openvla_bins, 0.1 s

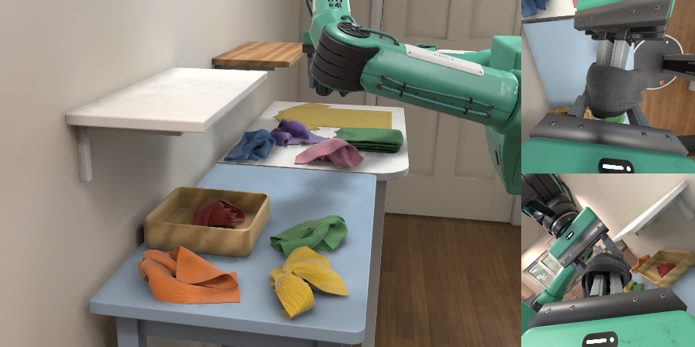R 162 -233 1474, -44 15 -89, -80 39 46, 8. L 156 -208 1453, 2 93 37, 90 15 -41, 64. Base. Camera 1328, 1 -95 -31

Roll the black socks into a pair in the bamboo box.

128 128 128 128 128 128 21 126 128 129 128 128 128 125 128 128 128
